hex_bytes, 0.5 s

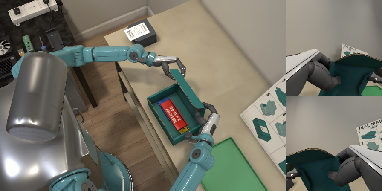R 168 1032 477, -35 38 85, 87 -21 45, 1, tips 17 39 121, 22 56 123, 6 54 123. L 98 1031 612, 50 38 -78, -87 21 -45, 1, tips 16 -37 122, 20 -54 123, 5 -52 123. Base. Camera 1209, -5 89 46, 100 6 0

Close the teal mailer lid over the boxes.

7F770D7F17217FE604FE97F081B7F280380D80C7FE80581280E9018188DD80D9FCFFF7FA7FF8107FF8167FA7FF81F807800800800
